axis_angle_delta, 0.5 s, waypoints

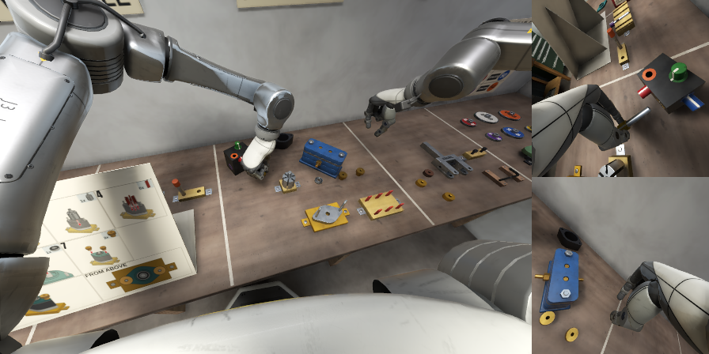R 534 -416 1018, 2 -15 -99, 99 14 0, 13, tips 15 30 134, 17 72 135, 7 47 80, -11 43 71. L 500 -60 909, 8 -30 -95, 47 -83 30, 4, tips 16 -37 134, 17 -66 135, 7 -48 68, -11 -47 60. Base. Head -9 52. Camera 130 -15 1365, 61 -9 -79, -15 -99 0

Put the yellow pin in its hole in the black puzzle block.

right position: 0.0 0.1 0.0; rotation: -0.05 -0.13 -0.99 0.3; gripper: 1.2; thumb: 0.1 0.1 0.0; index: 0.0 0.0 0.0; middle: 0.0 0.0 0.0; ring: 0.0 0.0 0.0
left position: 1.1 0.6 -1.7; rotation: -0.70 -0.68 -0.22 0.4; gripper: 0.0; thumb: 0.2 -1.6 -0.6; index: 0.3 1.5 -0.5; middle: 0.0 0.0 0.0; ring: 0.0 0.0 0.0
base: 0.0 0.0 0.0
head: 0.0 -0.2
